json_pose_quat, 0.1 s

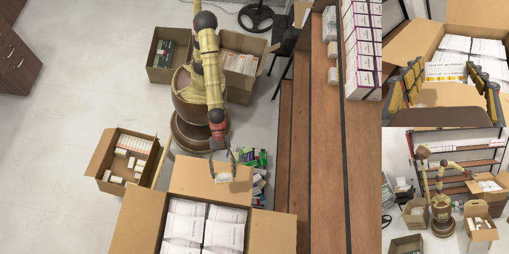R 241 -674 1063, 25 -84 -48, -96 -29 0, 80. Base. Camera 212 -1007 2323, -12 39 -91, 98 18 -5
{"arm": {"position": [0.241, -0.674, 1.063], "rotation": [0.306, 0.691, -0.511, 0.410], "gripper": 0.080}, "base": [0.000, 0.000, 0.000]}

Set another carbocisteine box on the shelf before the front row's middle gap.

{"arm": {"position": [0.313, -0.647, 1.075], "rotation": [0.267, 0.730, -0.479, 0.407], "gripper": 0.076}}
